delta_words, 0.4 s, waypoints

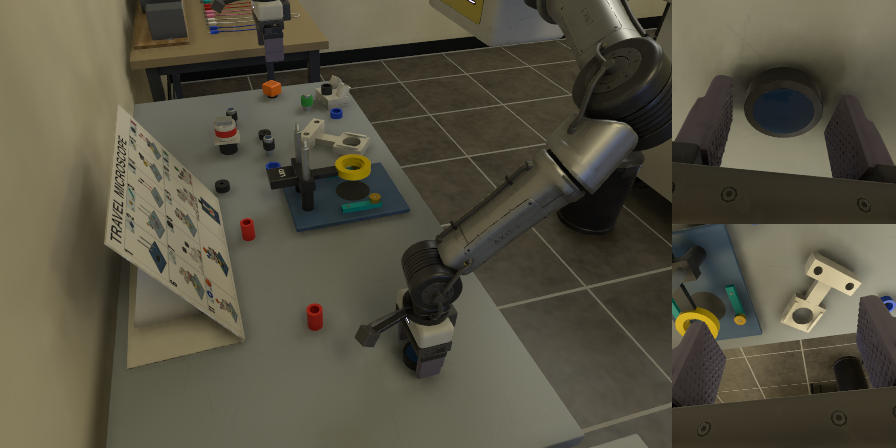R -149 398 1101, 0 100 0, -27 0 96, 94. L 129 671 492, 0 100 0, -27 0 96, 66. Base. Camera 694, 0 64 77, 100 1 0

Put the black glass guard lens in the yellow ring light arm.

R right 0 L down 4 cw 1 close 5 B500500500
